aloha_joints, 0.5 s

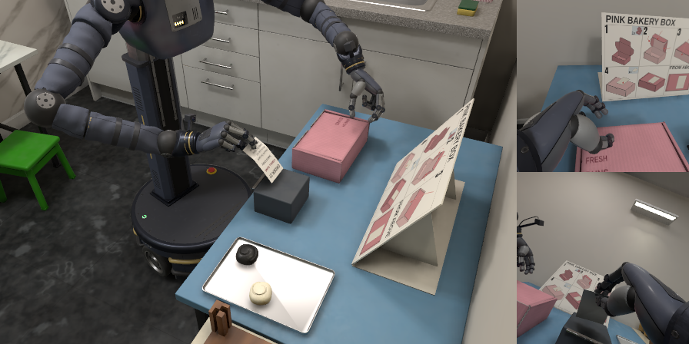R joints 40 63 -80 109 -91 -42 159, 546 -179 164, 73 53 -43, 45 10 89, 0, tips 15 40 123, 24 51 125, 7 52 125, -10 43 56, -22 42 50. L joints 53 42 -58 89 46 -51 83, 665 171 125, 15 -60 -79, -91 -40 13, 38, tips 15 -20 124, 24 -73 126, 6 -73 125, -10 -40 66, -22 -39 59. Torso joints 679. Base. Camera 1228 -882 890, -53 56 -64, 75 67 -3
[0.919, 0.738, -1.020, 1.550, 0.809, -0.887, 1.440, 0.40, 0.015, -0.020, 0.124, 0.024, -0.073, 0.126, 0.006, -0.073, 0.125, -0.010, -0.040, 0.066, -0.022, -0.039, 0.059, 0.693, 1.104, -1.393, 1.901, -1.586, -0.727, 2.772, 0.00, 0.015, 0.040, 0.123, 0.024, 0.051, 0.125, 0.007, 0.052, 0.125, -0.010, 0.043, 0.056, -0.022, 0.042, 0.050, 0.679, 0.000, 0.000, 0.000]

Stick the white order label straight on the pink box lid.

[0.811, 0.767, -0.970, 1.730, 0.513, -0.876, 1.684, 0.23, 0.015, -0.027, 0.124, 0.024, -0.061, 0.126, 0.006, -0.064, 0.125, -0.010, -0.040, 0.066, -0.022, -0.039, 0.059, 0.713, 0.808, -1.376, 1.920, -1.250, -0.788, 2.330, 0.00, 0.016, 0.046, 0.121, 0.022, 0.045, 0.123, 0.006, 0.049, 0.123, -0.010, 0.043, 0.056, -0.022, 0.042, 0.050, 0.679, 0.000, 0.000, 0.000]
